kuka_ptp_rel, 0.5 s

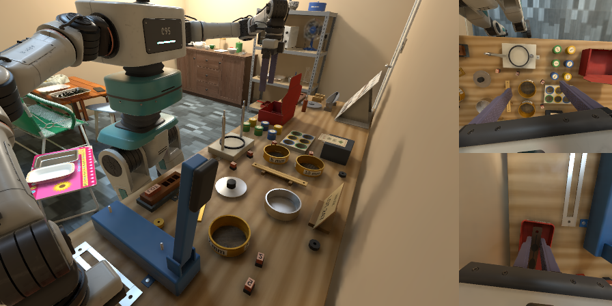R joints 65 68 -83 48 94 -72 -5, 430 -644 47, 0 0 -100, 28 96 0, 23. L joints 93 46 -76 101 95 -105 56, 458 224 293, 0 0 -100, 0 100 0, 128. Torso joints 409. Base. Camera 658 -700 524, -30 80 -52, 92 38 5

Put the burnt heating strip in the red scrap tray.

R: PTP_REL {A1 -3.44, A2 -2.67, A3 0.54, A4 -3.90, A5 1.29, A6 3.23, A7 -1.60}
R: GRIP(11.6)
L: PTP_REL {A1 -0.01, A2 0.06, A3 0.02, A4 0.07, A5 0.01, A6 0.01, A7 0.01}
